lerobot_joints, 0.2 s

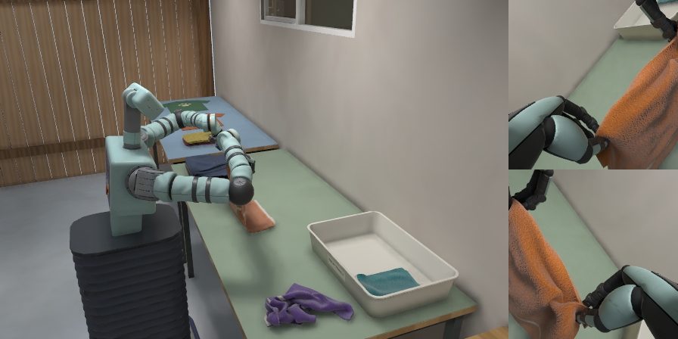R joints 81 50 -48 119 102 -115 106, 474 -76 245, -7 3 -100, 98 21 -7, 0, tips 15 30 105, 18 45 106, 3 38 104. L joints 88 61 -59 122 101 -102 103, 473 109 245, -7 -2 -100, -98 17 7, 0, tips 16 -35 103, 17 -53 104, 3 -42 107. Torso joints 227. Base. Camera -59 -1574 939, 33 86 -38, 93 -37 -3
{"right_j1.pos": 81.2, "right_j2.pos": 50.3, "right_j3.pos": -48.5, "right_j4.pos": 119.2, "right_j5.pos": 101.9, "right_j6.pos": -115.4, "right_j7.pos": 106.2, "right_grip.pos": 0, "right_thumb_x.pos": 15.0, "right_thumb_y.pos": 29.7, "right_thumb_z.pos": 105.4, "right_index_x.pos": 18.1, "right_index_y.pos": 44.7, "right_index_z.pos": 106.3, "right_middle_x.pos": 3.2, "right_middle_y.pos": 38.2, "right_middle_z.pos": 104.1, "left_j1.pos": 88.4, "left_j2.pos": 61.5, "left_j3.pos": -58.9, "left_j4.pos": 122.1, "left_j5.pos": 101.4, "left_j6.pos": -102.2, "left_j7.pos": 103.0, "left_grip.pos": 0, "left_thumb_x.pos": 15.9, "left_thumb_y.pos": -35.0, "left_thumb_z.pos": 103.0, "left_index_x.pos": 17.5, "left_index_y.pos": -52.7, "left_index_z.pos": 103.8, "left_middle_x.pos": 3.0, "left_middle_y.pos": -41.9, "left_middle_z.pos": 107.1, "t1.pos": 227.2, "forward.pos": 0.0, "left.pos": 0.0, "turn_left.pos": 0.0}

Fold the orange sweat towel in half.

{"right_j1.pos": 81.1, "right_j2.pos": 50.2, "right_j3.pos": -50.4, "right_j4.pos": 121.0, "right_j5.pos": 102.2, "right_j6.pos": -115.9, "right_j7.pos": 108.5, "right_grip.pos": 0, "right_thumb_x.pos": 17.1, "right_thumb_y.pos": 63.9, "right_thumb_z.pos": 87.4, "right_index_x.pos": 15.0, "right_index_y.pos": 19.4, "right_index_z.pos": 93.2, "right_middle_x.pos": 4.4, "right_middle_y.pos": 30.6, "right_middle_z.pos": 99.5, "left_j1.pos": 87.9, "left_j2.pos": 61.4, "left_j3.pos": -60.3, "left_j4.pos": 123.9, "left_j5.pos": 101.3, "left_j6.pos": -102.8, "left_j7.pos": 104.8, "left_grip.pos": 0, "left_thumb_x.pos": 17.0, "left_thumb_y.pos": -59.9, "left_thumb_z.pos": 89.9, "left_index_x.pos": 16.8, "left_index_y.pos": -41.0, "left_index_z.pos": 99.8, "left_middle_x.pos": 4.4, "left_middle_y.pos": -27.4, "left_middle_z.pos": 98.4, "t1.pos": 227.2, "forward.pos": 0.0, "left.pos": -0.1, "turn_left.pos": 0.0}
